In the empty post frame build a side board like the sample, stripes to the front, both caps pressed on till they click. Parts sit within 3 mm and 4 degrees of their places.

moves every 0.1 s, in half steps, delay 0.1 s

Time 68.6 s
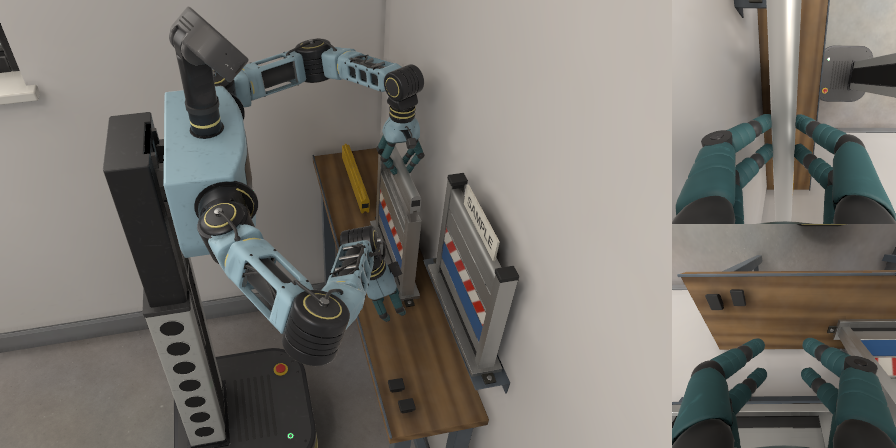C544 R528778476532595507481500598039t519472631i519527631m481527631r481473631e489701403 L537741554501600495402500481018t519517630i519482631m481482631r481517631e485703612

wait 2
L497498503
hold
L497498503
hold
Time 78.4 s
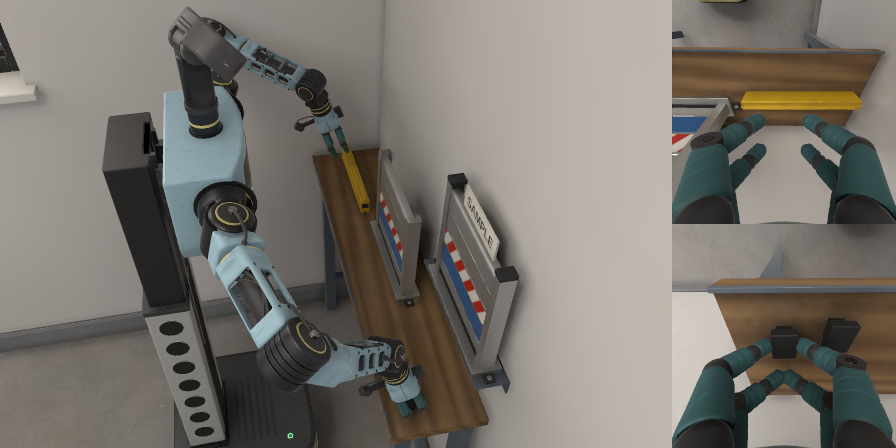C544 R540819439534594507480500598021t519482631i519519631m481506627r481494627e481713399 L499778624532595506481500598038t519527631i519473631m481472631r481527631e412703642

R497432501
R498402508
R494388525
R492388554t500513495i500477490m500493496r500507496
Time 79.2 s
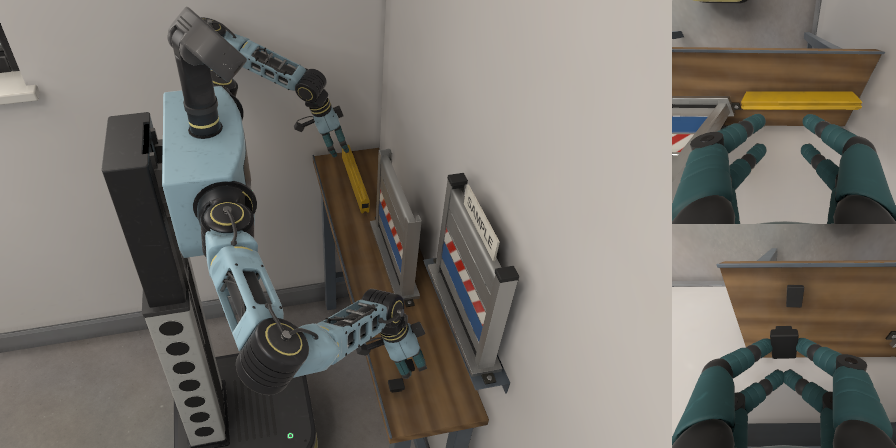C544 R539792450534594507481500598021t519482631i519519631m481506627r481494626e474708395 L499778624532595506481500598038t519527631i519473631m481472631r481527631e412703642

R484410606e562482530
R484410606e570476538 Le498504499
R484410604
R488412605
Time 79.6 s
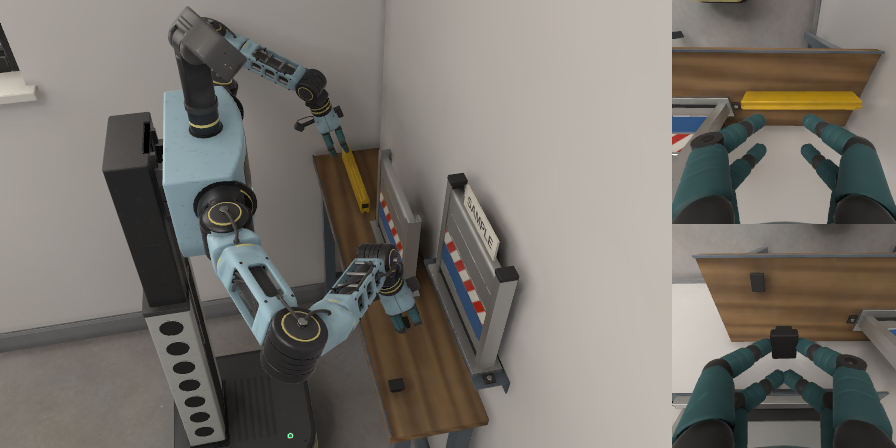C544 R537776468534594507481500598021t519482631i519519631m481506626r481494626e483705399 L499778624532595506481500598038t519527631i519473631m481472631r481527631e412703642

R490414608
R493416609
R497418610
R500420613502500501500e572454593
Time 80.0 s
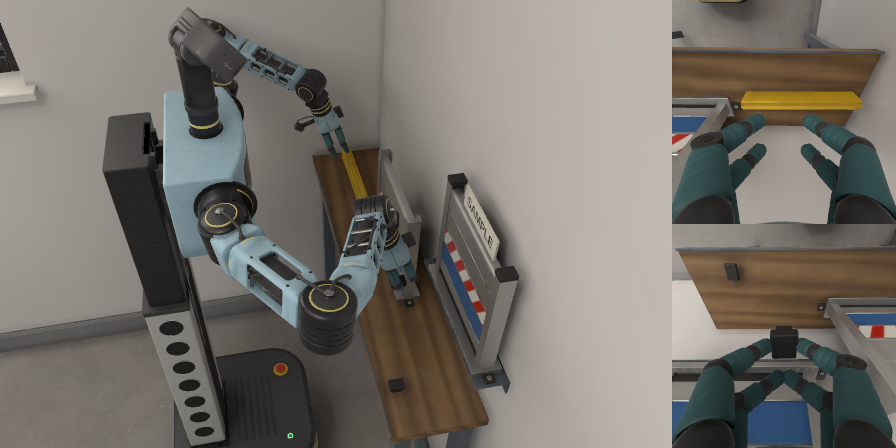C544 R536760488534594507481500598021t519482631i519519631m481506626r481494626e500699413 L499778624532595506481500598038t519527631i519473631m481472631r481527631e412704642

R502422614
R503422612
R508434601
R517452587
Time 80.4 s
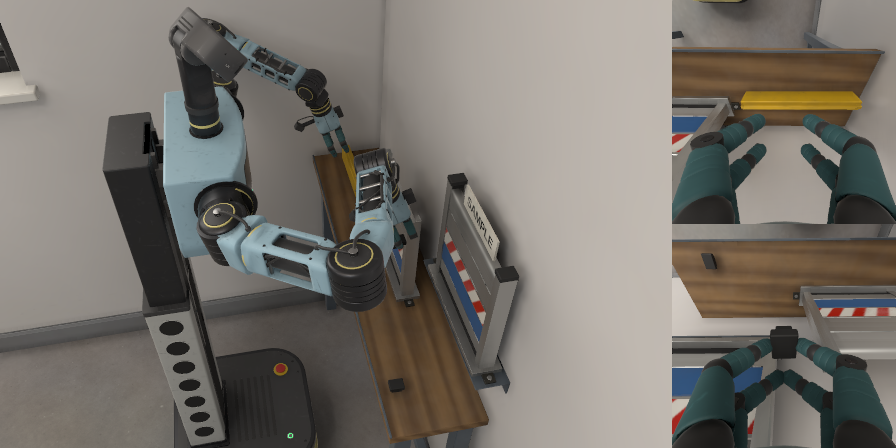C544 R536749505534594507481500598021t519482631i519519631m481506626r481494626e508693426 L499778624532595506481500598038t519527631i519473631m481472631r481527631e412703642

R529476570
R538500554
R542514540
R543518530
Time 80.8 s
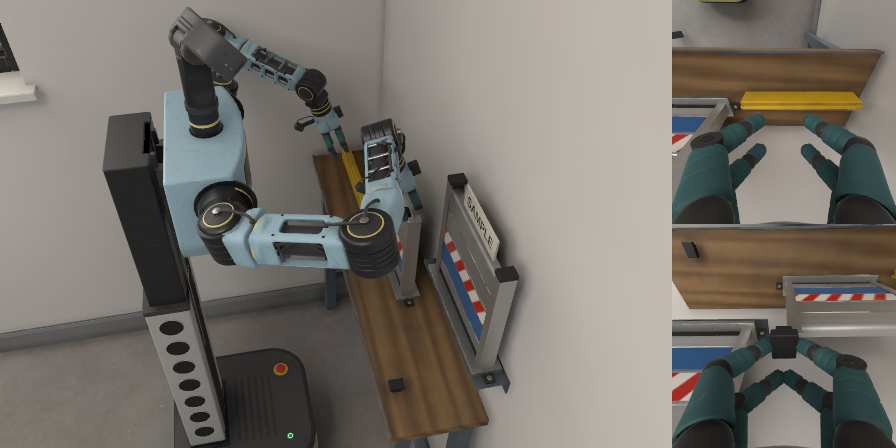C544 R540743519533594507481500598021t519482631i519519631m481506626r481494626e513690439 L499778624532595506481500598038t519527631i519473631m481472631r481527631e412703642

R533516521
hold
hold
R501502498501500498500
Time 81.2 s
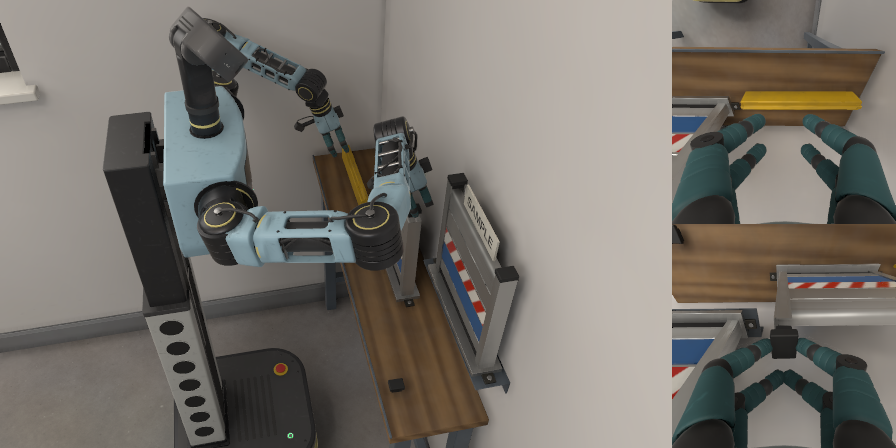C544 R547746523533594507481500598021t519482631i519519631m481506626r481494626e515692444 L499778624532595506481500598038t519527631i519473631m481472631r481527631e412703642

hold
hold
hold
Ri500475489
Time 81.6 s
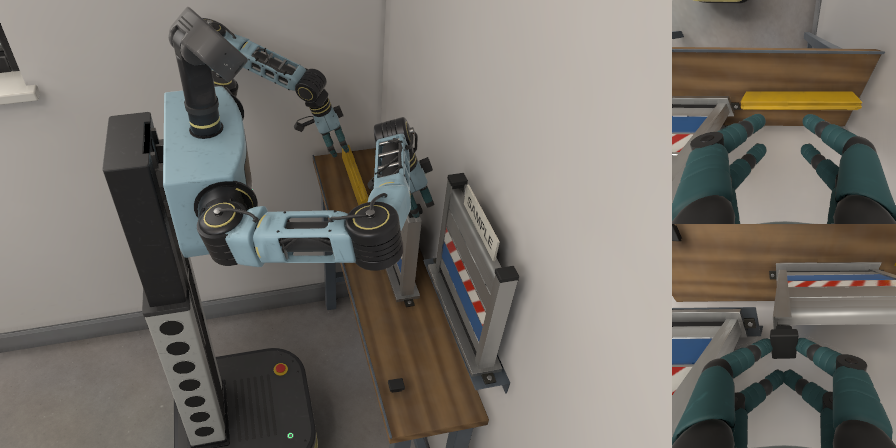C544 R547746523534594507481500598021t519482631i519519631m481506626r481494626e515692444 L499778624532595506481500598038t519527631i519473631m481472631r481527631e412703642

R497500495
hold
hold
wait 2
R499506497503500499500
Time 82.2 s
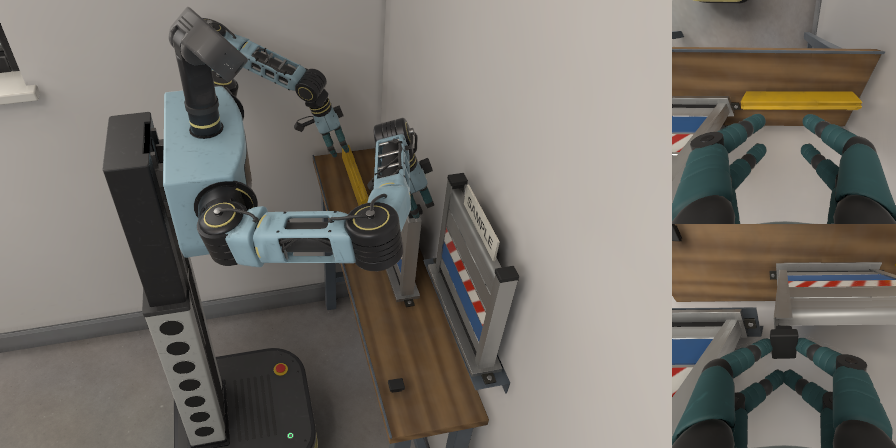C544 R547747523534594507481500598021t519482631i519519631m481506626r481494626e515692444 L499778624532595506481500598038t519527631i519473631m481472631r481527631e412703642

R499512497504498499500
R499520497504498499500
R499522497
R499522496
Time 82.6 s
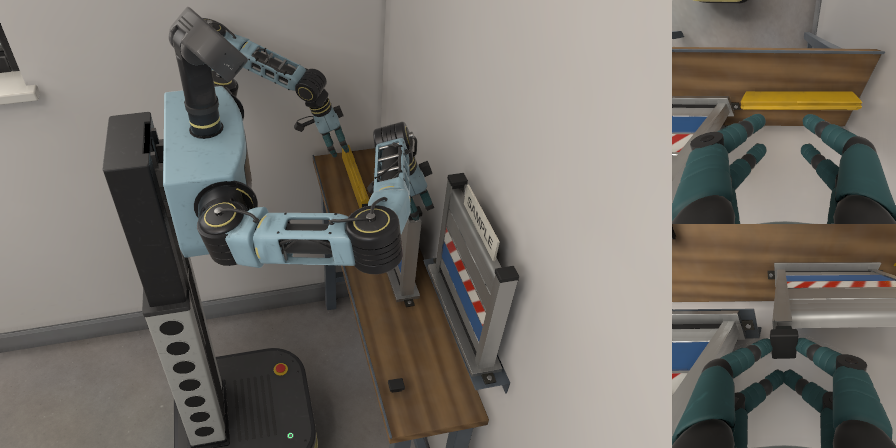C544 R547749523534594509480498598021t519482631i519519631m481506626r481494626e515693443 L499778624532595506481500598038t519527631i519473631m481472631r481527631e412703642

R499522497
R497522497e501504498
R497522497
hold
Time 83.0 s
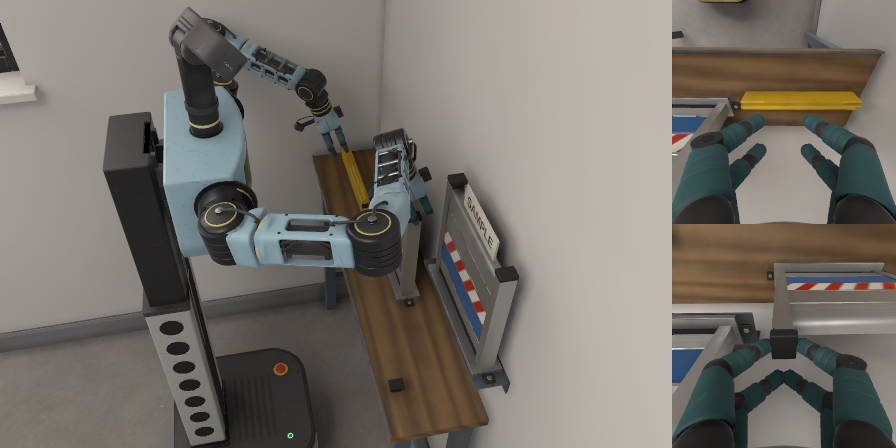C544 R547752523534593509480498598021t518482631i519519631m481506626r481494626e515695443 L499778624532595506481500598038t519527631i519473631m481472631r481527631e412703642

hold
R499506497t500515495i500474488m500491495r500509495
R499498496
R499492497
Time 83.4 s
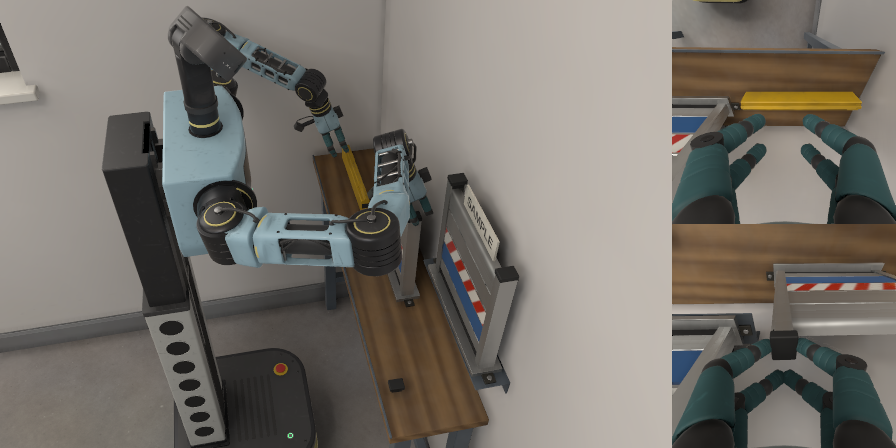C544 R547752523534594509480498598021t518482631i519519631m481505626r481494626e515695443 L499779624532595506481500598038t519527631i519473631m481472631r481527631e412703642

R499488497
hold
R497490495
hold
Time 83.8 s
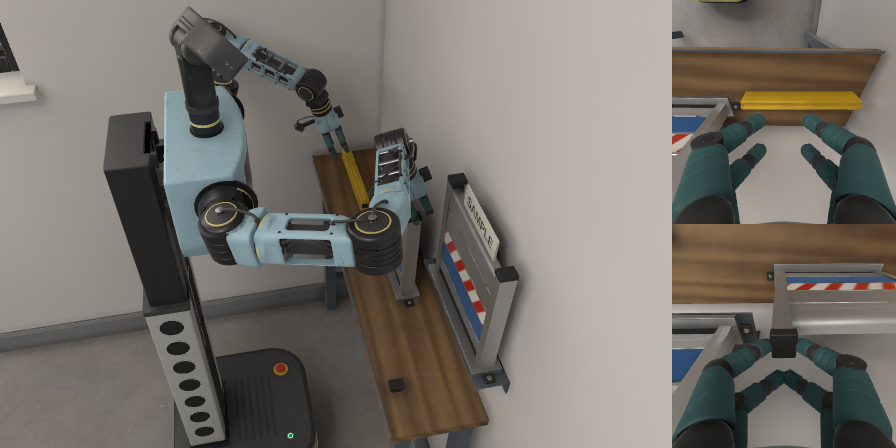C544 R547752523534594509480498598021t518481631i519519631m481505626r481494626e515695443 L499779624532595506481500598038t519527631i519473631m481472631r481527631e412703642

hold
R497494497t500511496i500481492m500494497r500506497
R497496497t500504499i500493498m500498499r500502499
R497498497t500499500i500501500m500501500r500499500
Rt500497500i500503500m500503500r500497500
Rt500495499i500504499m500505500r500495500
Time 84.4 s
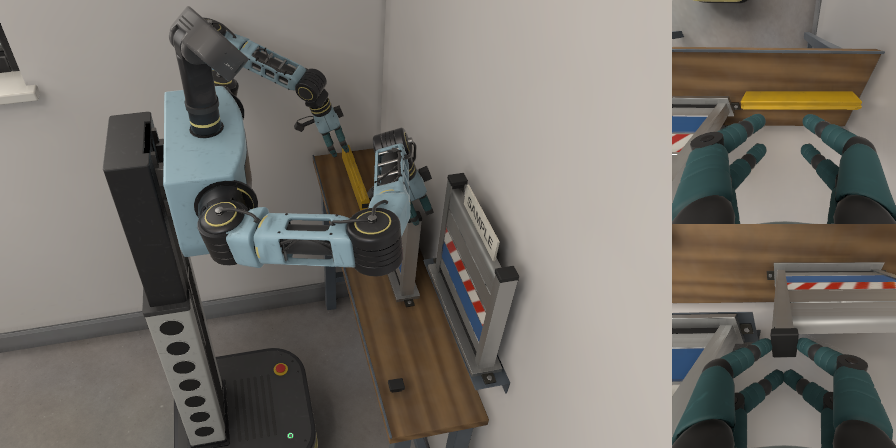C544 R547752523535593509480498598026t518480631i519522632m481507627r481492627e515694443 L499778624532595506481500598038t519527631i519473631m481472631r481527631e412703642

R499496497t500489500i500510499m500516503r500485503
R499476497t500493500i500507500m500517504r500483504
R494458492t500497500i500503500m500514503
R470460470m500508502r500492502
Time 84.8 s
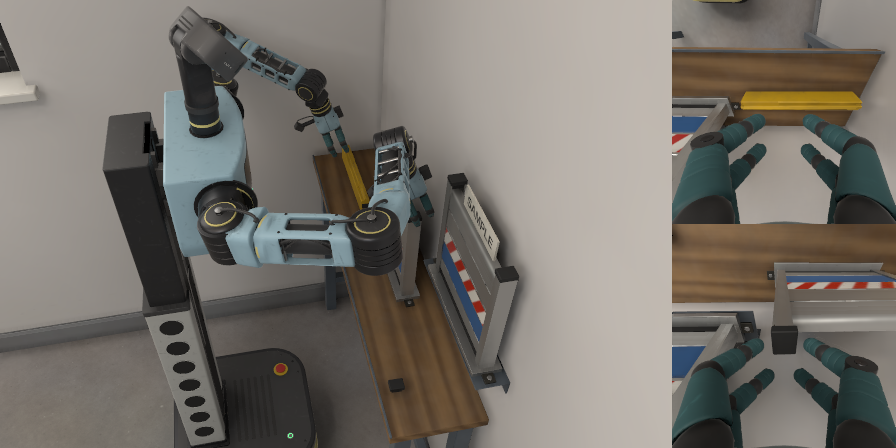C544 R547750523534594509480498598041t518472631i519529631m481521630r481479630e515694443 L499779624532595506481500598038t519527631i519473631m481472631r481527631e412703642

R442478444m500505501r500496501
R422506421500502500500e473498425
R418526407r500498500e465504416
R428548400497502501500
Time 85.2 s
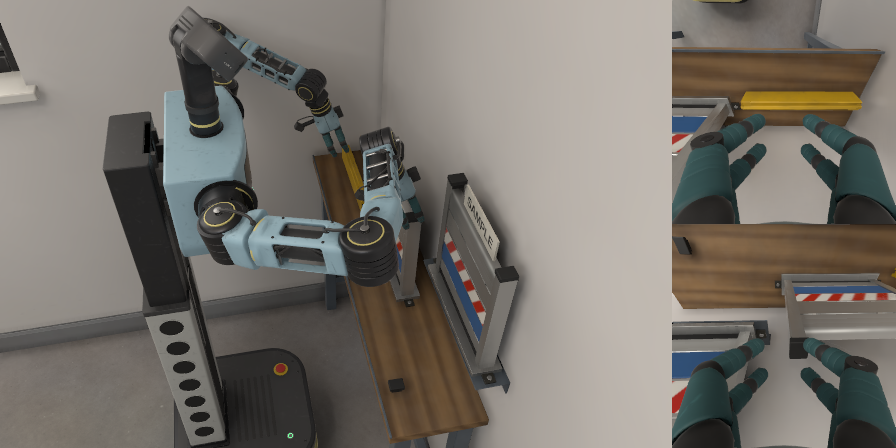C544 R538747514535593509480497598040t518472631i519528631m481527631r481474631e512692435 L499778624532595506481500598038t519527631i519473631m481472631r481527631e412703642

R444564397497502503500r500499500
R465580397
R481588398
R493592400499502502500
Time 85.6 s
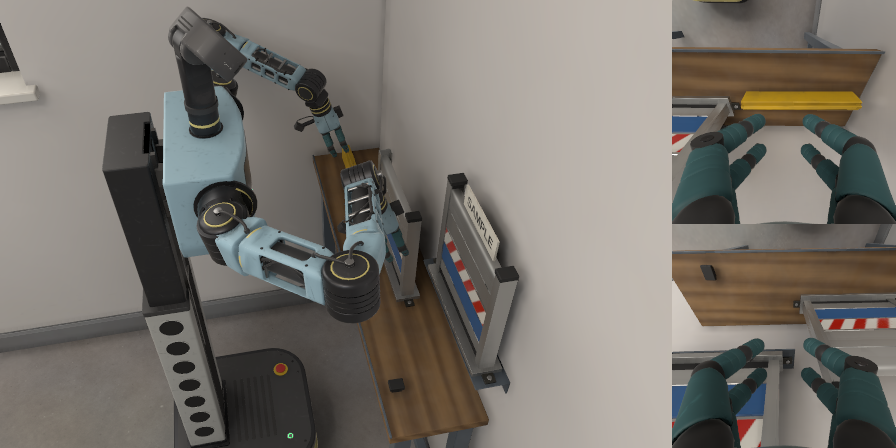C544 R530757498535593508481498598040t518472631i519528631m481527631r481473631e504696419 L499778624532595506481500598038t519527631i519473631m481472631r481527631e412703642

R498594399497504501500
R502594400
R502594400
R503594403
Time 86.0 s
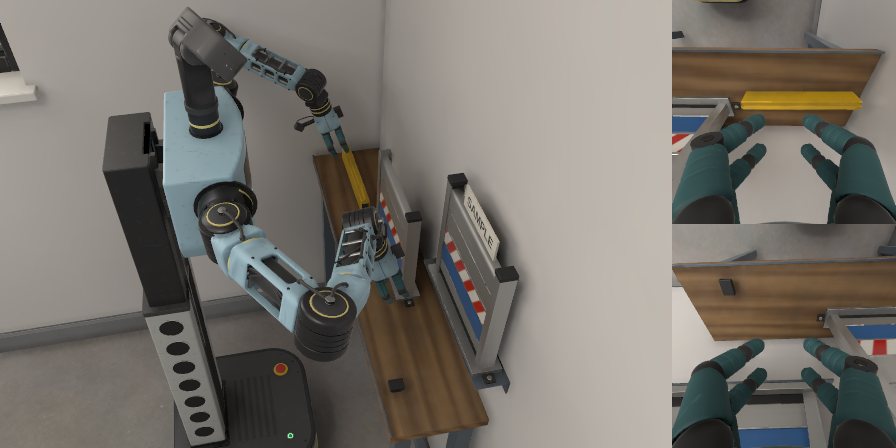C544 R530773481534594507483499598040t518472631i519528631m481527631r481473631e493704406 L499778624532595506481500598038t519527631i519473631m481472631r481527631e412703642

R505594403498502499500
R506590408
R506588414
R508584421497502501500
